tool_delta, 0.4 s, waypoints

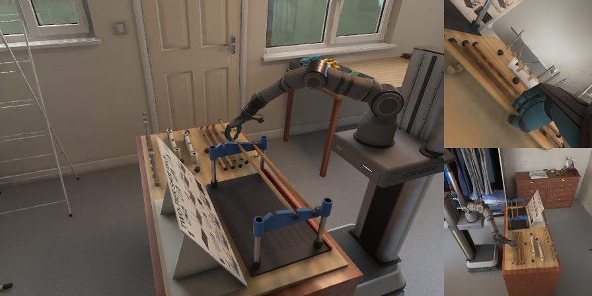R 37 657 1178, -15 99 -5, -94 -16 -30, 7, tips 13 31 104, 18 50 104, 4 50 103. Base. Camera 704, -1 51 86, 100 2 0

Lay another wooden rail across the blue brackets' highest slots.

R503523345480501499493t501512496i500495498m500496498 B500500500
